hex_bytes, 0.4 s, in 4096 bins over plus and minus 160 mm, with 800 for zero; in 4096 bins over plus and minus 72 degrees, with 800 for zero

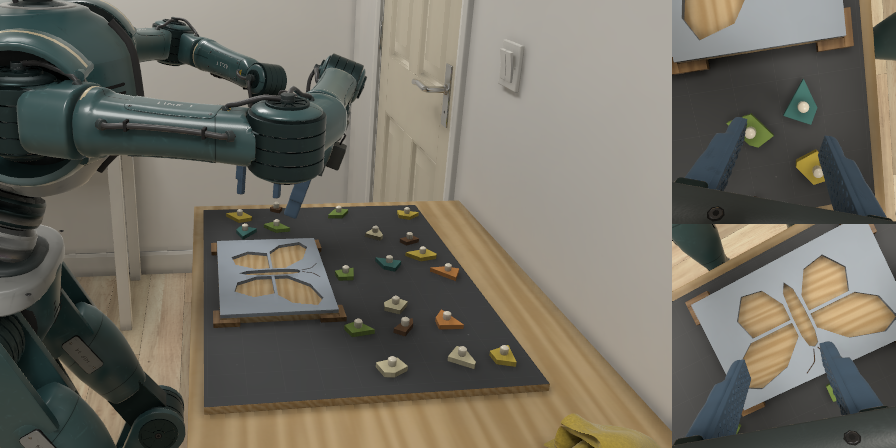R -49 405 1099, -31 95 3, 8 0 100, 59. L -131 474 1344, -5 98 -20, -98 -1 21, 61. Base. Camera 571, 1 37 93, 100 -4 0

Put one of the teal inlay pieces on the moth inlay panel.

2246C58D37747A09EFAD387D8C38DF7DF7FC8ADAB5800800800
